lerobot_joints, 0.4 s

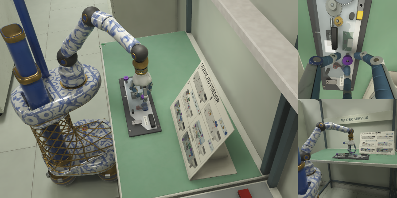R joints 48 33 -31 80 17 72 -31, 250 -476 51, 0 1 -100, 66 -75 -1, 38, tips 0 -27 146, 24 14 147, -23 13 146. Torso joints 405. Base. Camera -319 -1511 1093, 37 64 -67, 83 -55 -7
{"j1.pos": 48.1, "j2.pos": 32.7, "j3.pos": -30.6, "j4.pos": 80.4, "j5.pos": 16.7, "j6.pos": 72.2, "j7.pos": -31.5, "grip.pos": 27, "thumb_x.pos": 0.0, "thumb_y.pos": -26.7, "thumb_z.pos": 146.3, "index_x.pos": 23.5, "index_y.pos": 13.7, "index_z.pos": 146.8, "middle_x.pos": -23.3, "middle_y.pos": 13.2, "middle_z.pos": 146.1, "t1.pos": 405.2, "forward.pos": 0.0, "left.pos": 0.0, "turn_left.pos": 0.0}

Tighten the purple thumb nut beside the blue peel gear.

{"j1.pos": 55.4, "j2.pos": 31.1, "j3.pos": -19.4, "j4.pos": 79.9, "j5.pos": 10.6, "j6.pos": 71.6, "j7.pos": -77.7, "grip.pos": 27, "thumb_x.pos": 0.0, "thumb_y.pos": -26.8, "thumb_z.pos": 146.3, "index_x.pos": 23.4, "index_y.pos": 13.6, "index_z.pos": 146.9, "middle_x.pos": -23.0, "middle_y.pos": 12.7, "middle_z.pos": 146.3, "t1.pos": 405.2, "forward.pos": 0.0, "left.pos": 0.1, "turn_left.pos": 0.0}
